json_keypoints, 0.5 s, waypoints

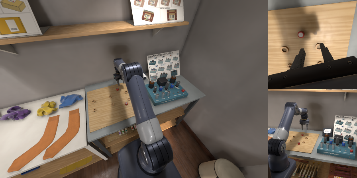R 681 -10 963, 0 0 -100, 20 -98 0, 44. Base. Camera 17 123 1567, 65 -26 -72, -37 -93 0
{"arm": {"points": [680.5, -10.5, 1082.7, 674.1, 21.0, 962.7, 687.1, -41.6, 962.6]}, "base": [0.0, 0.0, 0.000]}

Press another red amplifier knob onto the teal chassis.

{"arm": {"points": [708.4, 33.2, 1033.2, 701.6, 64.6, 913.2, 715.2, 2.1, 913.1]}, "base": [0.0, -0.1, 0.000]}
